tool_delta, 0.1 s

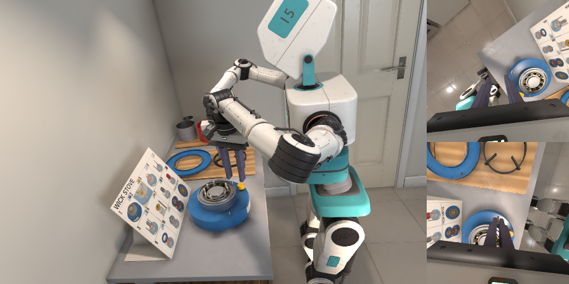R -73 629 1098, 0 100 1, 99 0 -11, 7. L -20 522 757, 1 100 0, -85 0 53, 37. Base. Camera 829, -8 45 89, 98 18 0

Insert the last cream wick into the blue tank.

R440490505501499498499 L500500500500500500500 B500500500
